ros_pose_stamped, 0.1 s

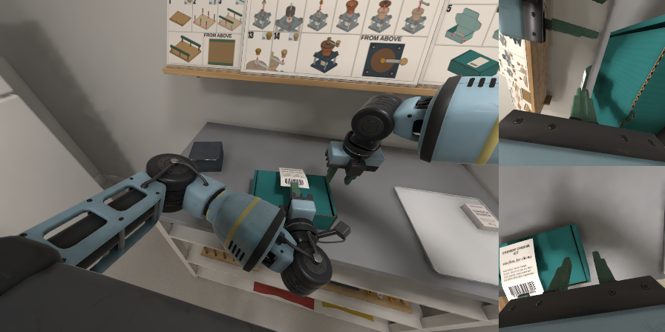R 559 -145 143, 15 0 -99, 8 -100 1, 40. L 498 -26 140, 99 13 -11, -11 -1 -99, 0. Base. Head 14 44. Camera 170 19 515, 70 17 -69, 24 -97 0
right_pose: {position: {x: 0.5585, y: -0.1447, z: 0.1426}, orientation: {x: 0.997, y: 0.039, z: 0.073, w: 0.003}}
right_gripper: {position: 0.0401}
left_pose: {position: {x: 0.4981, y: -0.0264, z: 0.1399}, orientation: {x: -0.558, y: 0.495, z: -0.438, w: 0.502}}
left_gripper: {position: 0.0000}
base: {forward: 0.0000, left: 0.0000, turn_left: 0.000}
head: {pan: 0.242, tilt: 0.761}

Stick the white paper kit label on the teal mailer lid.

right_pose: {position: {x: 0.5655, y: -0.0936, z: 0.1476}, orientation: {x: 0.996, y: 0.044, z: 0.073, w: 0.000}}
left_pose: {position: {x: 0.4909, y: -0.0516, z: 0.1268}, orientation: {x: -0.552, y: 0.498, z: -0.444, w: 0.500}}
left_gripper: {position: 0.0001}
base: {forward: 0.0001, left: 0.0000, turn_left: -0.001}
head: {pan: 0.239, tilt: 0.761}
